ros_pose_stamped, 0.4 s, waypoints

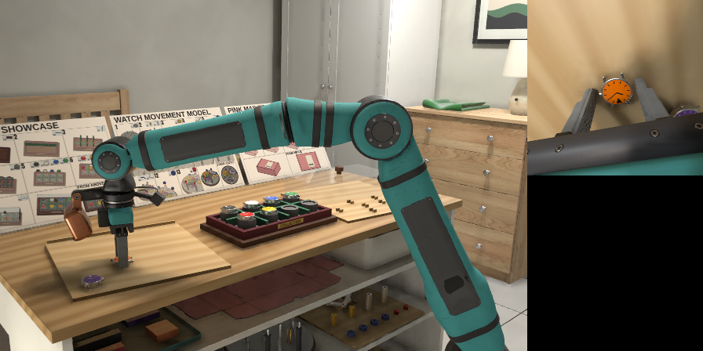R 810 294 26, 0 0 -100, -71 70 0, 54. Base. Camera 47 1175 485, 42 -88 -23, -90 -43 1
pose: {position: {x: 0.8096, y: 0.2938, z: 0.0262}, orientation: {x: -0.384, y: 0.923, z: 0.000, w: 0.002}}
gripper: {position: 0.0538}
base: {forward: 0.0000, left: 0.0000, turn_left: 0.000}

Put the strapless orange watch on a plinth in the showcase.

pose: {position: {x: 0.8095, y: 0.2936, z: 0.0261}, orientation: {x: -0.384, y: 0.923, z: 0.000, w: 0.002}}
gripper: {position: 0.0397}
base: {forward: -0.0001, left: 0.0000, turn_left: 0.000}
